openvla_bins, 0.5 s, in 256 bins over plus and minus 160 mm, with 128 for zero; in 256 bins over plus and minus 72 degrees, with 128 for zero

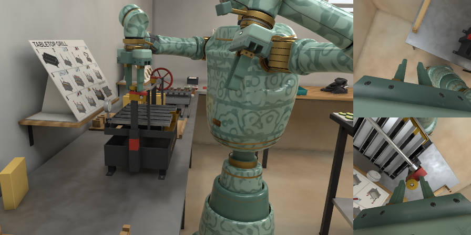R -138 -101 940, -3 96 27, 82 18 -55, 38. L 120 -72 623, -36 93 10, -10 -14 99, 28. Base. Camera 484, 3 -96 -27

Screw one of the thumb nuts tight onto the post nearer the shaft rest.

128 127 128 130 62 110 88 128 128 128 128 128 128 64 128 128 128
